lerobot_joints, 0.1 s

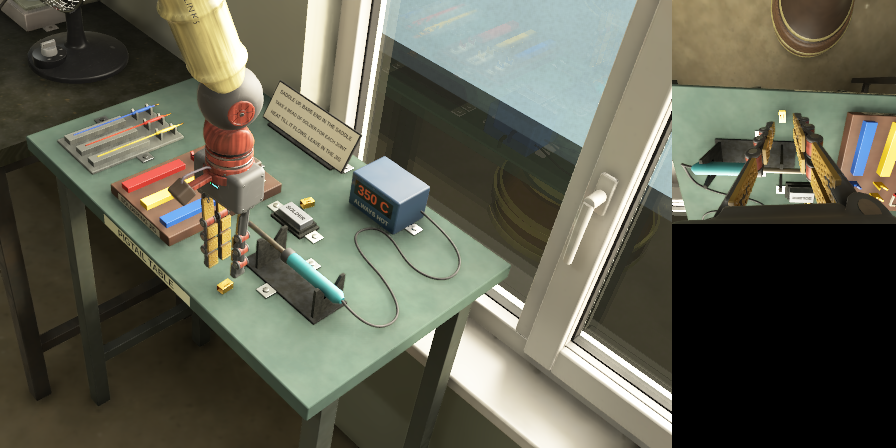R joints -3 32 40 88 1 19 -23, 559 30 60, 0 0 -100, -42 91 0, 30. Torso joints 366. Base. Camera 286 -793 882, 36 67 -65, 91 -39 10
{"j1.pos": -3.0, "j2.pos": 32.4, "j3.pos": 39.5, "j4.pos": 88.4, "j5.pos": 0.8, "j6.pos": 19.2, "j7.pos": -22.8, "grip.pos": 22, "t1.pos": 365.9, "forward.pos": 0.0, "left.pos": 0.0, "turn_left.pos": 0.0}

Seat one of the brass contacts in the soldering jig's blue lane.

{"j1.pos": -2.9, "j2.pos": 35.0, "j3.pos": 39.9, "j4.pos": 86.6, "j5.pos": 0.8, "j6.pos": 18.2, "j7.pos": -23.3, "grip.pos": 16, "t1.pos": 365.8, "forward.pos": 0.0, "left.pos": 0.1, "turn_left.pos": 0.0}
